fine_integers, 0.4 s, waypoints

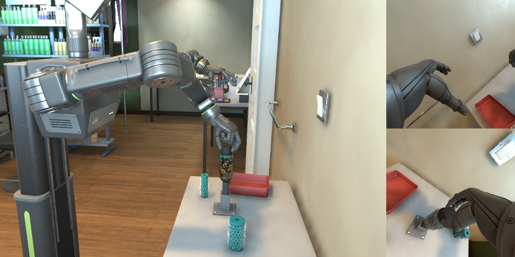R 517 84 229, 0 0 -100, 100 -9 0, 26, tips 13 20 104, 20 57 105, 5 60 105, -8 34 51, -18 33 46. L 474 346 390, 39 -27 -88, -89 15 -43, 81, tips 13 11 103, 20 -89 104, 5 -89 105, -8 -34 56, -18 -33 50. Base. Camera 600 -982 573, -18 95 -25, 98 18 1
51708,8378,22924,23195,21181,-30,2584,1314,2027,10429,2047,5721,10477,492,6021,10543,-846,3387,5130,-1757,3283,4614,47350,34614,38963,-18291,22787,-6970,8060,1268,1061,10322,1983,-8895,10429,531,-8949,10526,-844,-3380,5572,-1767,-3302,5002,0,0,0

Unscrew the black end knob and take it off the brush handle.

51626,8271,22936,13825,28269,-39,1058,1332,3582,9985,1934,5125,10332,497,5132,10233,-838,3476,4810,-1769,3385,4380,47322,34593,38981,-18285,22781,-6981,8060,1267,1032,10331,1988,-8897,10428,484,-8950,10525,-850,-3398,5572,-1736,-3306,4996,3,-1,-1
